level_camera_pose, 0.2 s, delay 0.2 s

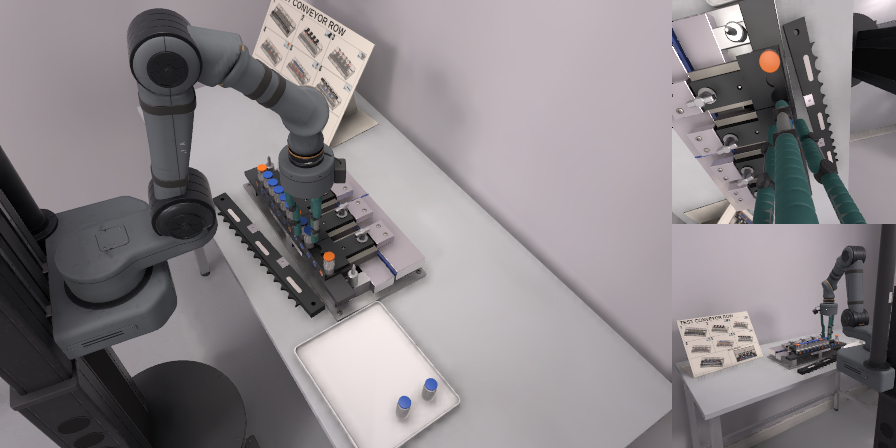R -44 805 690, 0 100 0, -48 0 -88, 30. Base. Camera 1746, 1 75 66, 100 -1 0
R489701423500600500452500412030 B500500500

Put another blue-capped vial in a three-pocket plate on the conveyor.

R501695407500600500452500412035
